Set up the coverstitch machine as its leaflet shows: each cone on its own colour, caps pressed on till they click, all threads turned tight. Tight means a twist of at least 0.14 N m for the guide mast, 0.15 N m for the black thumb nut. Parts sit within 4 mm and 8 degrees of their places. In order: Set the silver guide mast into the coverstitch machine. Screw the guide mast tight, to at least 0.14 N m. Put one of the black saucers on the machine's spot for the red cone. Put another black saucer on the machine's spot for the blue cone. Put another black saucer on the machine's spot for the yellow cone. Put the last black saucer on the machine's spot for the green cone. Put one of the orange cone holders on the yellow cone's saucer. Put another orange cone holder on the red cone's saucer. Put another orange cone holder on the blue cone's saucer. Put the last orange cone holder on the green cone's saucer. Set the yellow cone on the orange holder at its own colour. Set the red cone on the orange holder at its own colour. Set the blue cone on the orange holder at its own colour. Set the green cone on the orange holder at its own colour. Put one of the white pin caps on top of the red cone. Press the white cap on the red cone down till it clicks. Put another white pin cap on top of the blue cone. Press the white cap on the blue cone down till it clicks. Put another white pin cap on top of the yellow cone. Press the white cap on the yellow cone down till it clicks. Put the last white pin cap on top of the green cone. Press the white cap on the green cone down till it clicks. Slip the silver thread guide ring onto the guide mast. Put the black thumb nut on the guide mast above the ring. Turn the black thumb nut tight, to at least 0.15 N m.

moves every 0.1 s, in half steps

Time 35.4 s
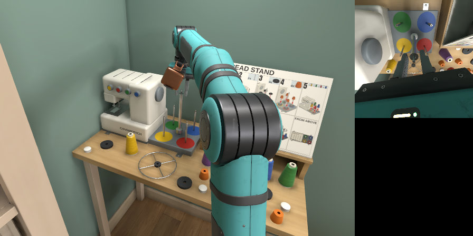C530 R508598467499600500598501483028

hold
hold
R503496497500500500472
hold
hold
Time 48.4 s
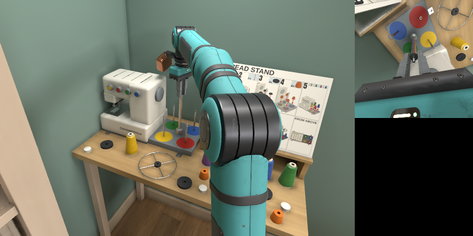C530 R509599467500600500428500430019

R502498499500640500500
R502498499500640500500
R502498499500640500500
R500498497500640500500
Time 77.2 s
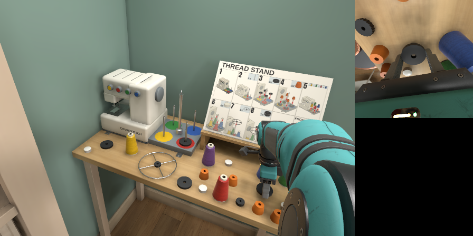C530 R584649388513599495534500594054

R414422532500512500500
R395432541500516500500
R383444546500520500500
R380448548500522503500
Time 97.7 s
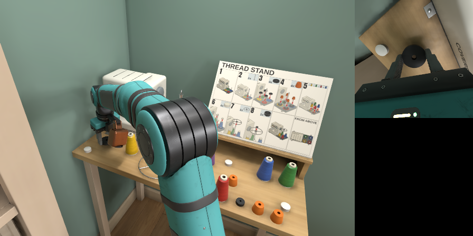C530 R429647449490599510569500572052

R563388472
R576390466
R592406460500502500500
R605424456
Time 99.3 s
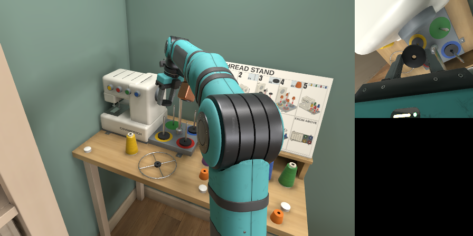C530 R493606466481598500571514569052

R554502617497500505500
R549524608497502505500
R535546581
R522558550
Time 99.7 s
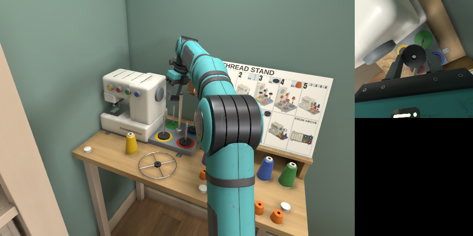C530 R500612484478598498571517568052

R510544521501500502500
hold
hold
hold
R500498497
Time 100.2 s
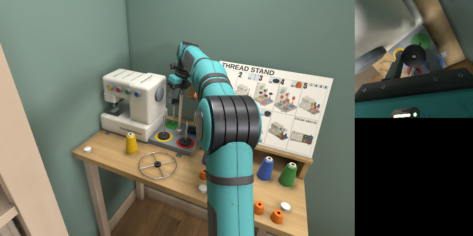C530 R501616485478597499571517568052

hold
hold
R500500497
R500502497
R500510497
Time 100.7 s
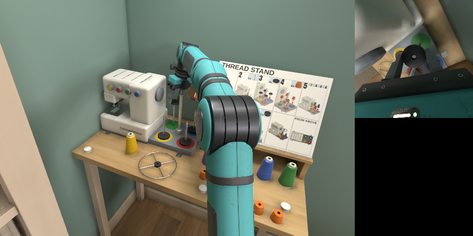C530 R501617485478598499571517568052

R503514497
R503520497
R503520497
R500522497
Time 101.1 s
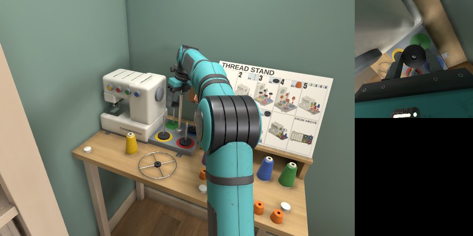C530 R501620485478597499571517568052

R500522497
R500530497
R502542499
R502564499
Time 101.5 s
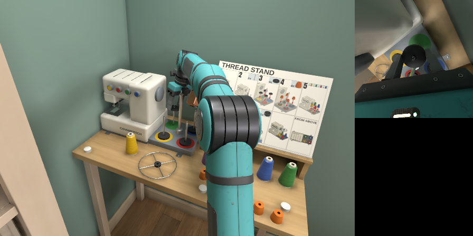C530 R501626485478597499571517568052

R502578499
R502576496
R502562496
R502536496
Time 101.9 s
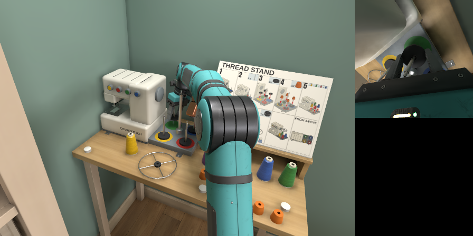C530 R501639485478597498571517568052

hold
R500502497
hold
hold
R502496499500500500512
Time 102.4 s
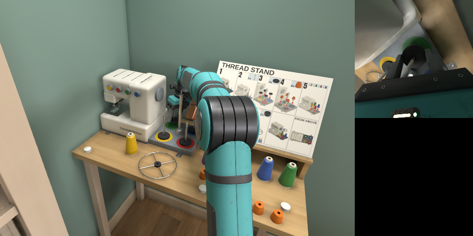C530 R501641485478598499571517568052

hold
hold
hold
R500482497
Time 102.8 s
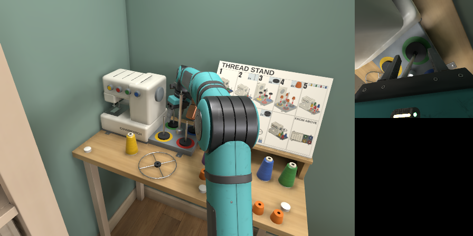C530 R501641485478598499571517568064

R500456497
R500420497
R500390497
R503370492
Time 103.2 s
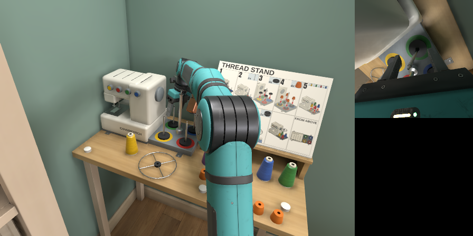C530 R501631485478598499571517568064

R509364479
R519376457
R528398428
R538436403501498502481
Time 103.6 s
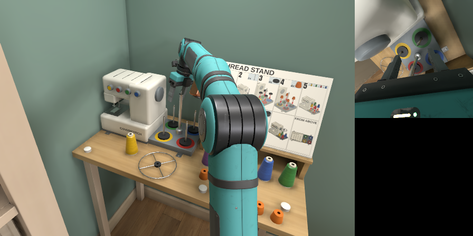C530 R503610479478598499571517568064

R544478385503496500500
R547512377506496500500
R547534377507494502500
R548540379510494502500
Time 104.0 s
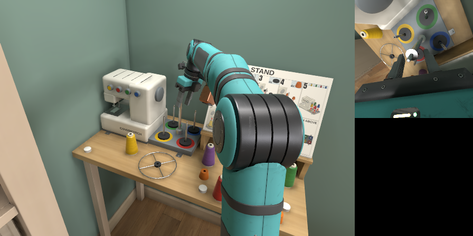C530 R511609460477597501569516570045

R548542379513492502500
R547542380515490503500
R548542379518490506500
R547542380520490504500
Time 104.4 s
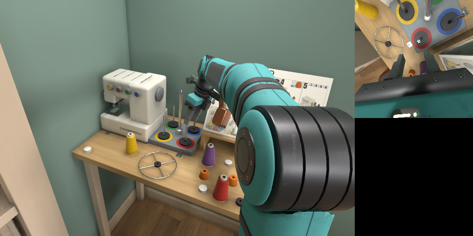C530 R519617440474596508565511575045

R547542380521490506500
R547542380521490506500
R548544382519492507500
R545554390515494505500
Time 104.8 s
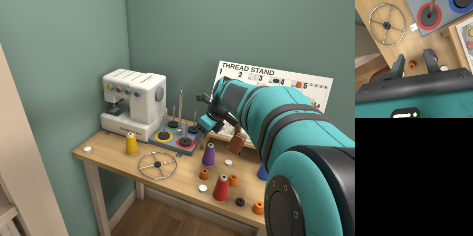C530 R527625419470593519560504580045

R537572405512496505500
R526586432508496503500
R515588463
R508570485
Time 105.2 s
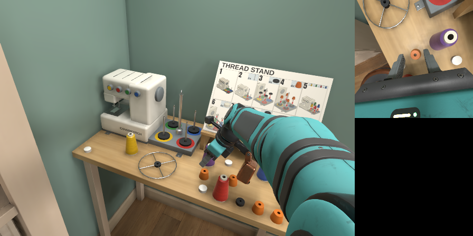C530 R532639407466591524558500581045

R502540496
hold
R500500497
hold
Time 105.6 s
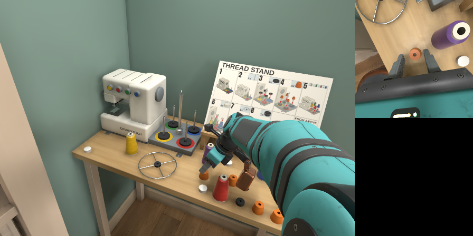C530 R532644406467591523558500581045

hold
R502512499
R502528499
R500538497
R500534497
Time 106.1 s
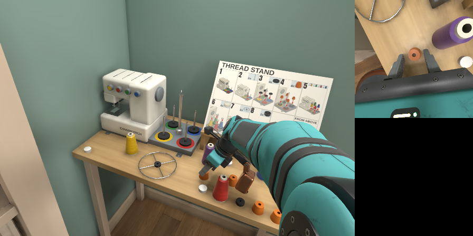C530 R532648406467591523558501581045

R502520496
hold
R502500499
hold
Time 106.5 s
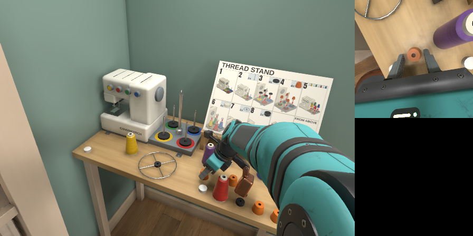C530 R532651406467591523558501581045

R500498497502500499480
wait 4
R502498499500500500493
R502498499500500500504
hold
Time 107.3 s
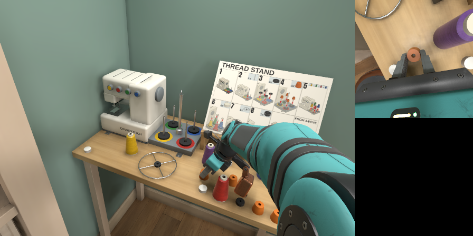C530 R532651406467591524558500581031

hold
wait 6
R500478500
R498454501
R486424517
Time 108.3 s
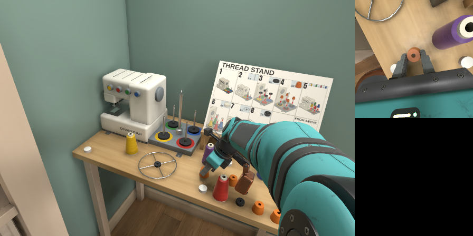C530 R532647407467592524558500581031

R472406535501502502500
R455404561501504502500
R439410576500508503500
R433416587498510501500
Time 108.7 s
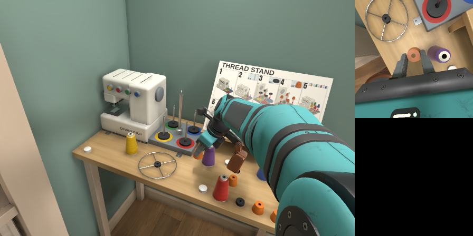C530 R524631417468592524561500579031

R430418590500514500500
R430418590501520502500
R428416588501526502500
R430416590501532502500
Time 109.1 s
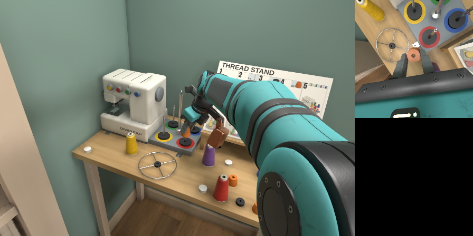C530 R512617433471592528570500571031

R430418590501534502500
R430420590503536500500
R430428590503536500500
R428460591503536500500
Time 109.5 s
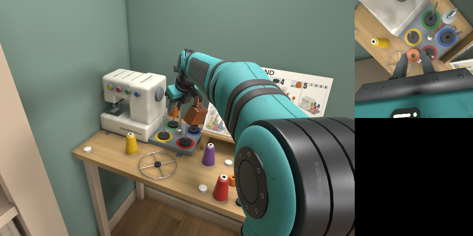C530 R500605449479592533584500555031

R430502590501534502500
R445542568501526502500
R467560542501516502500
R488546513
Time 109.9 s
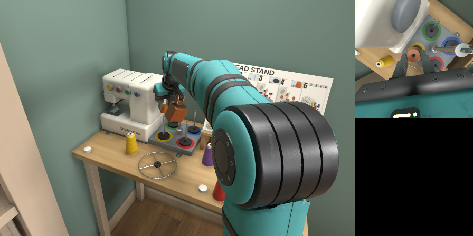C530 R491611460483592537591500542031

hold
R500504497
hold
hold
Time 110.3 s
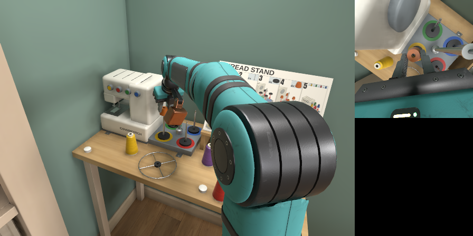C530 R491613460483591537591500542031

R502500499
R502502496
R502510496
R502518496
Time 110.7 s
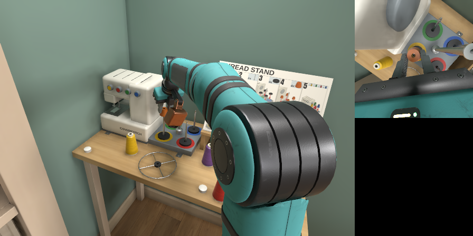C530 R491615460483591537591500542031

R500524497
R502530499
R502540499
R502558499
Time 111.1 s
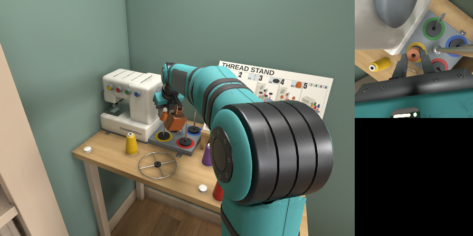C530 R491621460483591537591500542031

R500580497
R500596497499500498500
R500594497
R500578497
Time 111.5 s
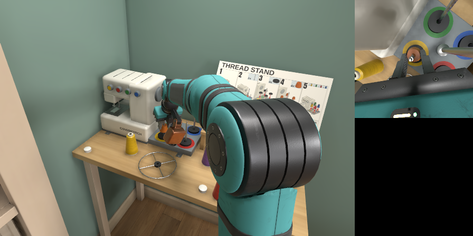C530 R491637460484592536591500542031

R502548496
hold
hold
hold
hold
